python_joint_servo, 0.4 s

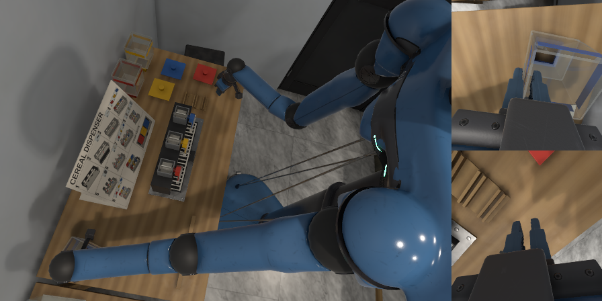R joints 24 4 82 0 -76 -1, 462 -382 90, 16 -7 -98, -39 -92 0, 14. L joints 29 38 43 0 -80 60, 569 484 150, 0 0 -100, 100 -1 0, 14. Torso joints 805. Base. Camera 335 352 1179, -1 -39 -92, -90 -39 18
right.servo_j([0.413, 0.071, 1.427, 0.003, -1.321, -0.011])
right.gripper.move(0.014)
left.servo_j([0.502, 0.655, 0.743, 0.000, -1.393, 1.056])
left.gripper.move(0.014)
torso.move(0.805)
base.move(0.000, 0.000, 0.000)

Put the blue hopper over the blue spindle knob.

left.servo_j([0.502, 0.656, 0.740, 0.000, -1.391, 1.056])
left.gripper.move(0.003)
